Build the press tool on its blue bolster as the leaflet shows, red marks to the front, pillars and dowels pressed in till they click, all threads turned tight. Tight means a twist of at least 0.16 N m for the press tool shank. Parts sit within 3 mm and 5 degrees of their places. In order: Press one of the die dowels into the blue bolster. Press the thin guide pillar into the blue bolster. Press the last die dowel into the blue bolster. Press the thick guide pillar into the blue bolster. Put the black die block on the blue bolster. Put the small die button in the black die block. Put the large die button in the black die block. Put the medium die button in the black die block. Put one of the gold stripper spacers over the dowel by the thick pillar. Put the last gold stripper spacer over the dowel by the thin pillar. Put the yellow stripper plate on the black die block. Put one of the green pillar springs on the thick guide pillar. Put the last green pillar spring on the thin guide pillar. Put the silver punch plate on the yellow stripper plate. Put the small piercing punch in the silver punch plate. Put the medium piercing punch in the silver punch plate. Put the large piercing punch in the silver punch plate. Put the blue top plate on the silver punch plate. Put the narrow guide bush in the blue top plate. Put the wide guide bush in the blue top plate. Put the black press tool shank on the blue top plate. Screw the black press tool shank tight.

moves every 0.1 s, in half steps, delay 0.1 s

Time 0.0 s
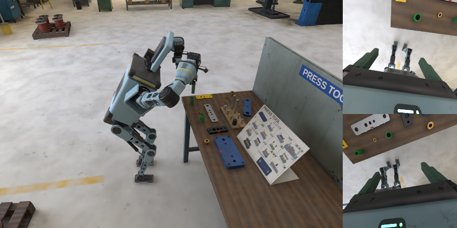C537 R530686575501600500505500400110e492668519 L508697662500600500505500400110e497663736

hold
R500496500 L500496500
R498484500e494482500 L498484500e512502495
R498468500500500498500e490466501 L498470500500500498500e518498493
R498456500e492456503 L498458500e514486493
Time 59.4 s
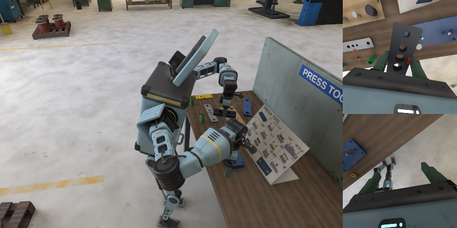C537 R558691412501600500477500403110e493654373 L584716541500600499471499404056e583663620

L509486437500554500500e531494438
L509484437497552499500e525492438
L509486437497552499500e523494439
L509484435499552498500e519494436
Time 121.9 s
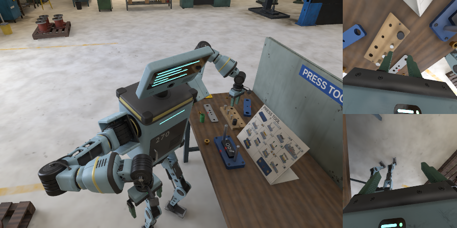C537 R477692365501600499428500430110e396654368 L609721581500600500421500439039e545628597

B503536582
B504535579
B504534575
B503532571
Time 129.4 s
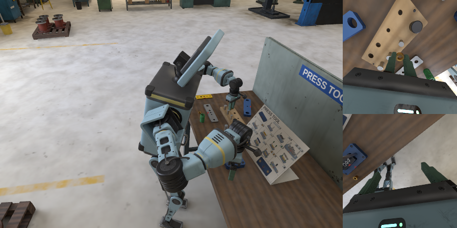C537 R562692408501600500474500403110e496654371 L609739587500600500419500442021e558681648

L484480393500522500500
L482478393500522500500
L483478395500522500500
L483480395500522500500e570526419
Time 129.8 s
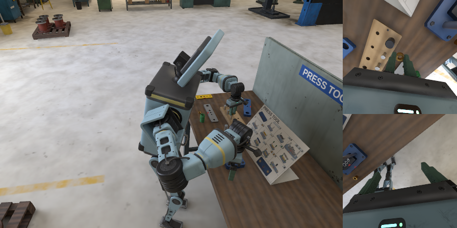C537 R562692408501600500474500403110e496654371 L605735564501600500410501456021e572692636

L482480393498522501500e571502419
L484480393498522501500e571476417
L485478394500522500500e567462414
L484478397500522500500e560458410
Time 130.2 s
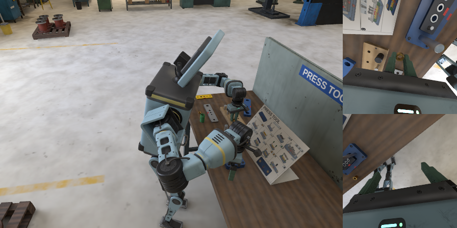C537 R562692408501600500474500403110e496654371 L602730541500600500404500471021e587693618

L482482400499520503500e549466410
L486482409498518501500e537480413
L489486433500514500500e523490433
L493492460500508500500e515488460
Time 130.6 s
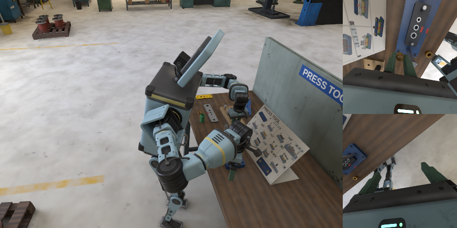C537 R562692408501600500474500403110e496654371 L598726521500600500401500486021e598686599

L497496482e507486484
L500500494498502501500
hold
L500500500500500500500
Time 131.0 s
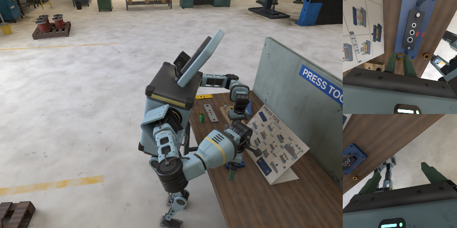C537 R562692408501600500474500403110e496654371 L598725517500600500401500488021e600684594

hold
hold
B500496505
B499489515
B499482526
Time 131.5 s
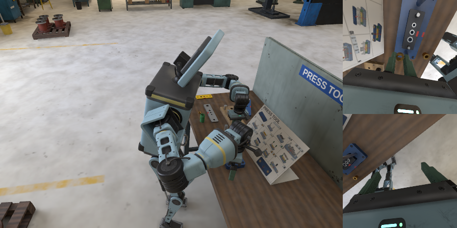C537 R563691408501600499475500403110e496654370 L597725517500600499401500487021e600684593

B499476536
B499471543
L500500500 B499467547
B499466549
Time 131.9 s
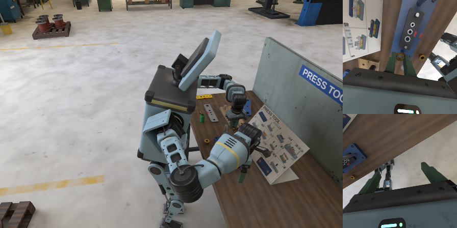C537 R571692405501600500486500401110e508654362 L593725518500600500403500476021e589684594

B499467548
B499470545
B499474539
B499479531
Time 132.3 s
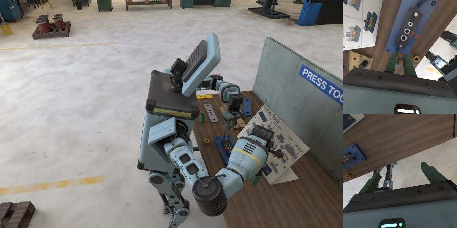C537 R582692402501600500500500400110e526654350 L588725517500600500407500463021e573684592

B499485521
B499493511
hold
hold
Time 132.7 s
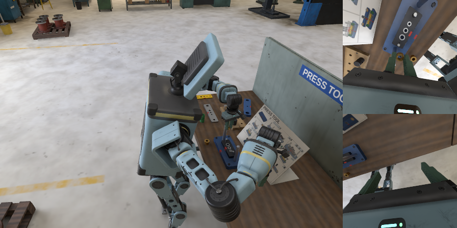C537 R586692401501600500506500400110e535654346 L587725516500600500409500458021e565684590

hold
hold
hold
hold
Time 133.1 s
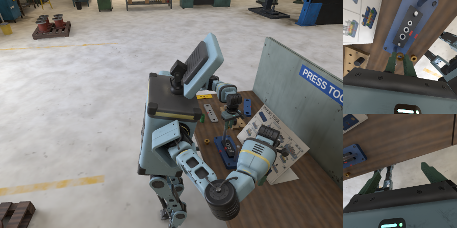C537 R586692402501600500505500400110e535654346 L587725517500600500409500458021e565684591

hold
L502510502
L504524502
L504546502
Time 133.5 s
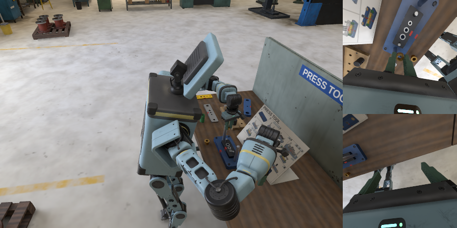C537 R586692402501600500505500400110e535654346 L587727517500600500409500458021e565684590

L504564500
L502574500
L502572502
L500552502
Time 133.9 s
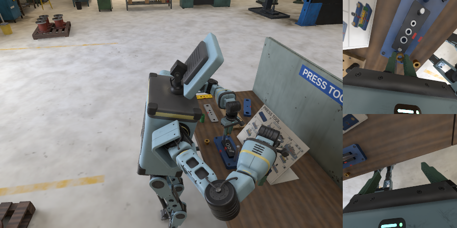C537 R586692402501600500505500400110e535654346 L588740517500600500409500458021e564690591

L500532500
L500514500
L500504500500502500500
L500500500
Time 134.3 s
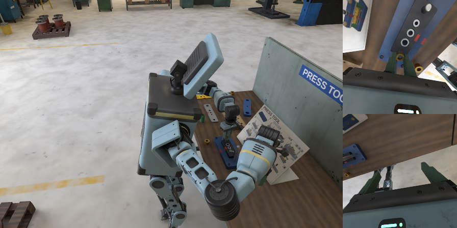C537 R586692402501600500505500400110e535654346 L588747517500600500409500458021e562694591

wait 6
L500502500
L500504500
L500508498
L500510498
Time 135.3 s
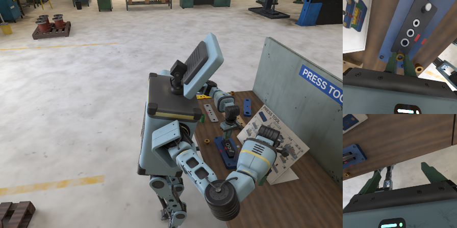C537 R586692402501600500505500400110e535654346 L588747517500600500409500459021e562694591

L500510500
L500510500
L500510500
L500512500
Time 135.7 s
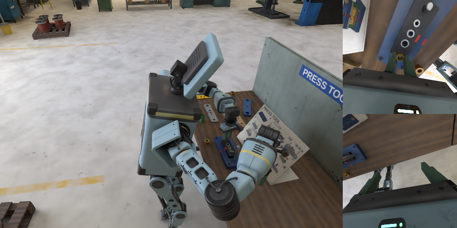C537 R586692402501600500505500400110e535654346 L588749517500600500409500459021e562696590

L502510500
L502510500
L500510500
L500512500
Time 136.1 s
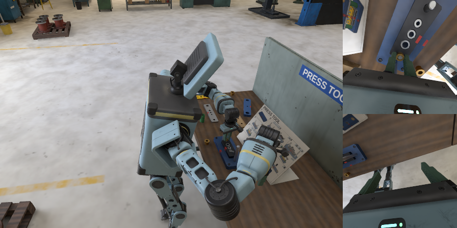C537 R586692402501600500505500400110e535654346 L588751517500600500409500459021e562697590

L500512500
L500512500
L500510500
L500510500
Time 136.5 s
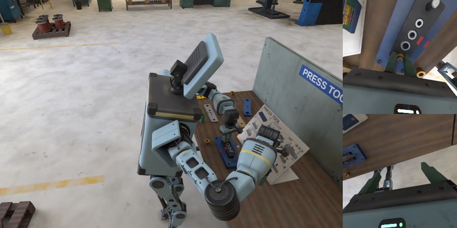C537 R586692402501600500505500400110e535654346 L588754517500600500409500459021e561698590

L500510500
L500512500
hold
hold
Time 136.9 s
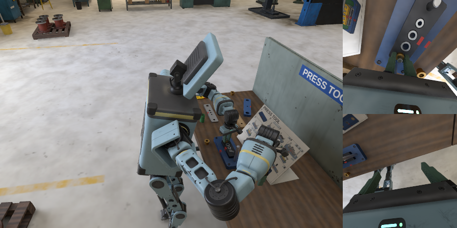C537 R586692402501600500505500400110e535654346 L588755517500600500409500459021e561698590

L500508500
L500502500500500500510
hold
L500500500
hold
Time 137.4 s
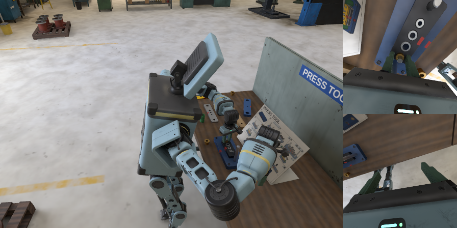C537 R586692402501600500505500400110e535654346 L588755517500600500409500459031e561698590

L500496500
L500484500
L500466500
L500438500e510466503
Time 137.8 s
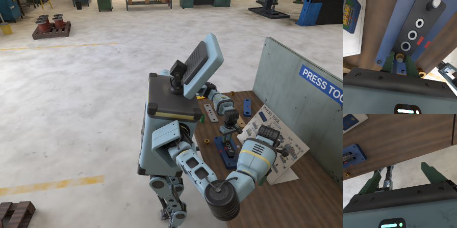C537 R586692402501600500505500400110e535654346 L588754517500600500409500459031e561698590

L500414500e514454503
L500396504e514446505
L497394512500502500508
L488402535500508500500
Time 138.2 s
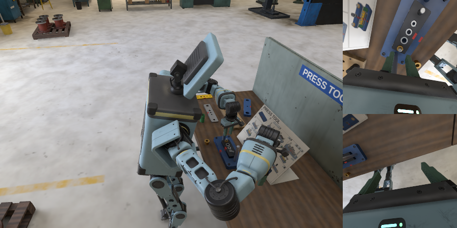C537 R586692402501600500505500400110e535654346 L588737517501600500409500459031e564689591

L477420561500514502500
L471452586500520502500
L466482600500522500500
L462500606500524500500
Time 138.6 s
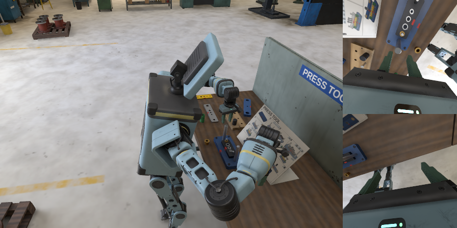C537 R586692402501600500505500400110e535654346 L584719529501600499405501468039e558680601

L462506606500524502500
L464510604502524502500
L464510606502526500500
L464510606500526500500
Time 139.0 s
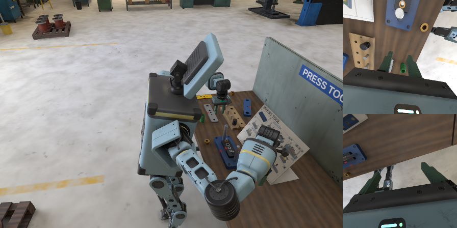C537 R586692402501600500505500400110e535654346 L576720552501600500401501485039e538679619

L462510606500524502500
L464510606500524500500
L464510606500526500500
L462508606502526500500
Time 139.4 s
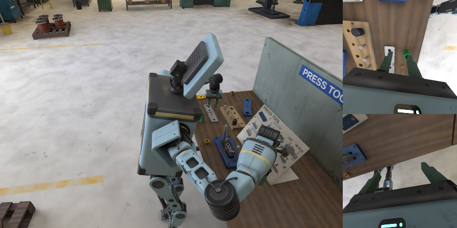C537 R586692402501600500505500400110e535654346 L568722575501600499400501503039e512674629

L464510606502524500500
L464514604500524500500
L464524602500524502500e420474495
L469546590500522502500e442484493
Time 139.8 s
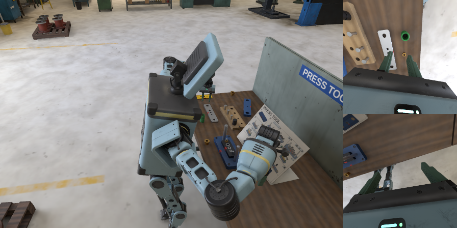C537 R586692402501600500505500400110e535654346 L560725598501600499402501521039e490666631

L476570573500518500500e466490494
L483594547502512500500e492500498
L493602524502506498500
L498604508
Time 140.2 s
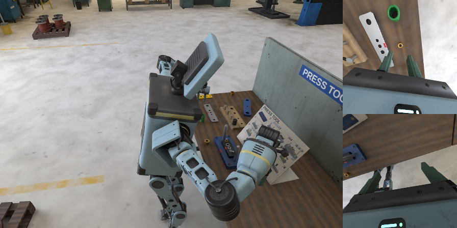C537 R586692402501600500505500400110e535655346 L554739613500600499406500534039e481664630

L498600502
L500572500
L500544498
L500520498
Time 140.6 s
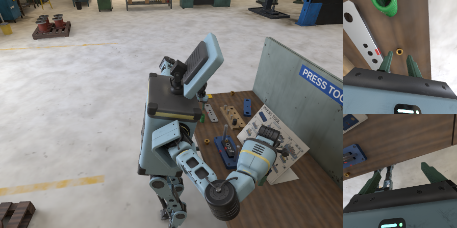C537 R586692402501600500505500400110e535654346 L554759615500600500406501535039e488667631

hold
hold
hold
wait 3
L502510502
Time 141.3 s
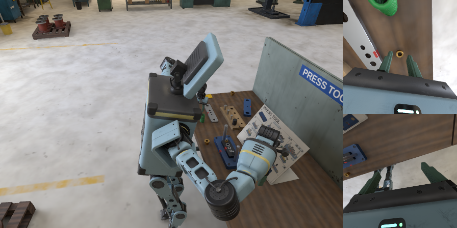C537 R586692402501600500505500400110e535654346 L554762614501600500406501535039e489668631

L502522504
L500528502500502502500
L500526500500502500461
L500516500
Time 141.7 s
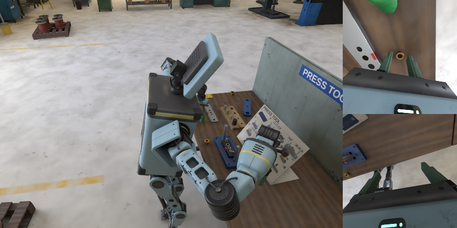C537 R586692402501600500505500400110e535654346 L555766615500600500406500535039e491669631

L500506502500500500500
L500500500
L500498500
L500486500
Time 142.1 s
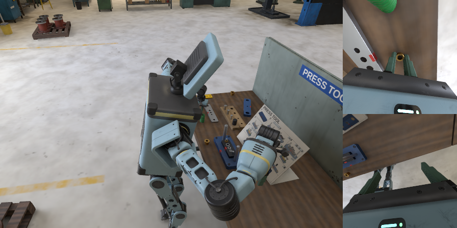C537 R586692402501600500505500400110e535654346 L555767615500600500406500535021e492670631

L502468500
L502438496
L499414490500504500500
L500406470500516500500
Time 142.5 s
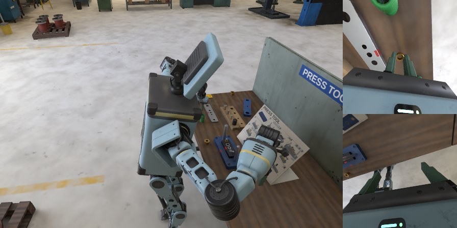C537 R586692402501600500505500400110e535654346 L555758614501600500407501536021e489668631

L501414444500526502500
L503438418500538502500
L504462400500546500500
L504482390498552500500
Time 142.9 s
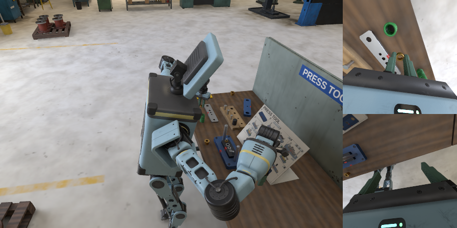C537 R586692402501600500505500400110e535654346 L555742601500600500417500556021e486665630

L504492388498554500500
L504496388498554500500
L506496388500552500500
L512496389500552500500e607546484
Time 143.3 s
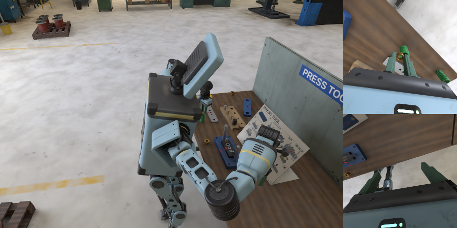C537 R586692402501600500505500400110e535654346 L556740577500600500445500583021e499672631

L516496389500554500500e621542471
L522496391500554500500e628542457
L526496390498554500500e627542441
L532496392498554502500e624536431
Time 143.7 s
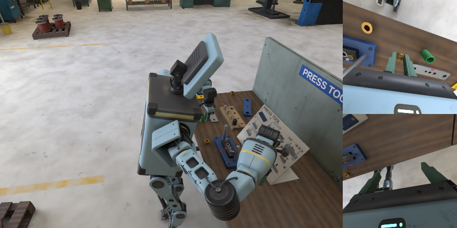C537 R586692402501600500505500400110e535654346 L559739553500600500482500598021e524681625

L536494392498554500500e618528419
L540496394500554500500e607520412
L546496397500554498500e595512408
L551496401498554500500
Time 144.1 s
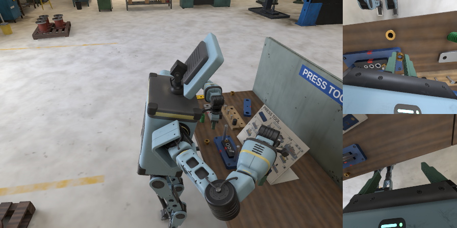C537 R586691402501600500505500400110e535654346 L568738530500600500522500598021e549688608

L554498401498554500500
L559494403498552500500
L559494405500552498500
L559496405500552498500
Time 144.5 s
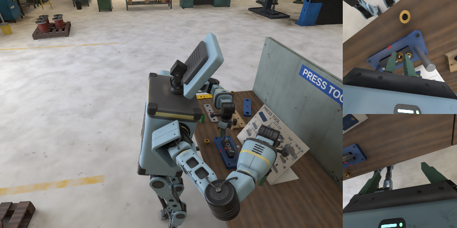C537 R586692402501600500505500400110e535654346 L579737509499600500558501581021e566688588

L557502407498550498500
L548524421498542500500
L535546444498532498500
L520550471498518498500
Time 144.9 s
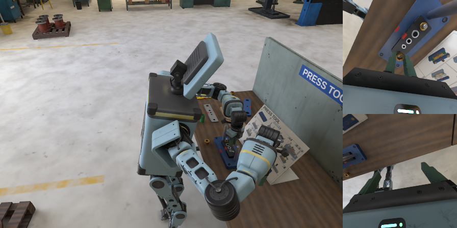C537 R586692402501600500505500400110e535654346 L590740491499600500582501557021e574688568

L507540490
L502522500500500500500
hold
L500500502500500500500
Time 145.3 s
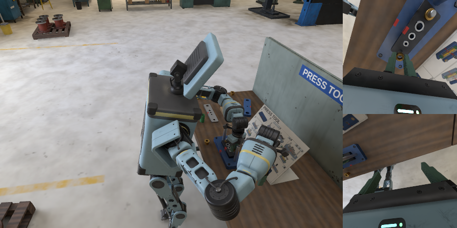C537 R586692402501600500505500400110e535654346 L592746488500600499585501553021e574691564

hold
L500500500
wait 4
L500502500
L500504500
L500506500
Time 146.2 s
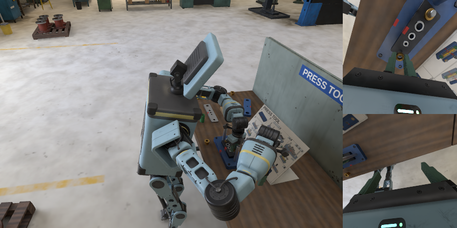C537 R586692402501600500505500400110e535654346 L592747488500600499585501553021e574691564

L502508500500500498500
L502512500
L500512500
L500510500
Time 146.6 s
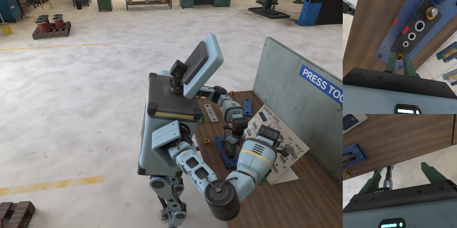C537 R586692402501600500505500400110e535654346 L592748488500600499585500553021e574692564

L500510500
L500512500
L500512500
L500512500
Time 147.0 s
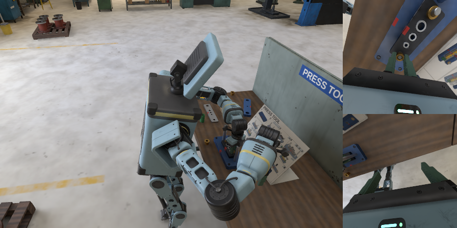C537 R586692402501600500505500400110e535654346 L592751488500600499585500553021e573693564

L500512500
L500510500
L500510500
L500512500
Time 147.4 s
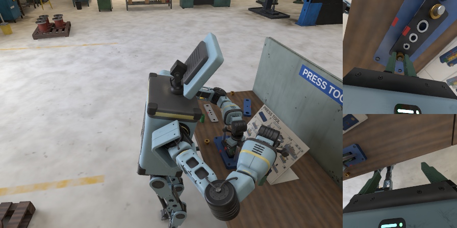C537 R586692402501600500505500400110e535654346 L592753488500600499585500553021e573695564

L500512500
L500510500
L500512500
L500514500
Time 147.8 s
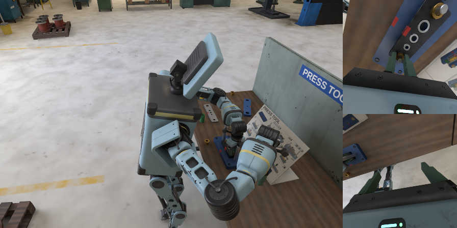C537 R586692402501600500505500400110e535654346 L592755488500600499585500553021e573695564

hold
L500500500
hold
hold
hold
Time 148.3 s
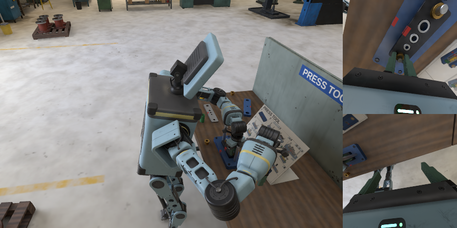C537 R586692402501600500505500400110e535654346 L592755488500600499585500553021e573695564

hold
hold
L500500500500500500510
hold
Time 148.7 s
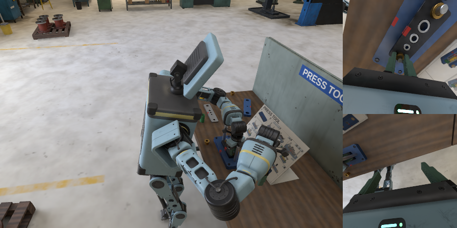C537 R586692402501600500505500400110e535654346 L592755488500600499585500553021e573695564

hold
hold
L500496500
L500484500
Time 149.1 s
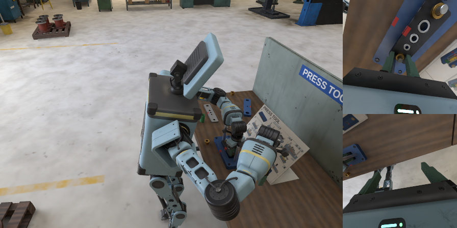C537 R586692402501600500505500400110e535654346 L592755488500600499585500553031e573695564

L500466506500496500540
L501446522500486500540
L503442548500470500534
L507464580500448500500
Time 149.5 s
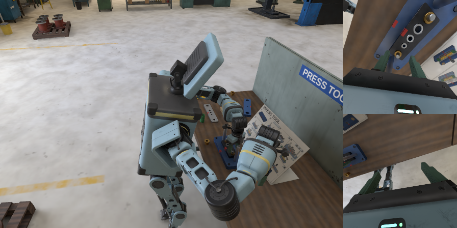C537 R586692402501600500505500400110e535654346 L592746491501600499581500559061e573692566

L508490602500434502500
L508502612500428502500
L508504614502428500500
L508506612502428500500
